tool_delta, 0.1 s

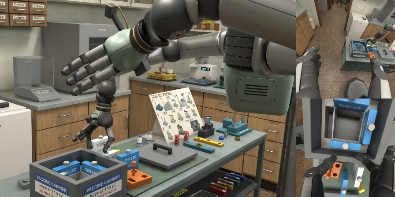R -175 492 1382, -11 99 -12, -90 -4 44, 47, tips 0 -33 145, 23 100 132, 0 31 147, -23 100 132. L -97 111 784, -59 52 62, 65 -14 74, 126, tips 0 76 145, 23 -74 147, 0 -74 147, -23 -74 147. Base. Camera 678, 1 20 98, 100 -5 0

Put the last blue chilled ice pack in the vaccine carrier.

R473497494504499482499t500501500i500503498m500500500r500503498 L500500500500500500500 B500500500
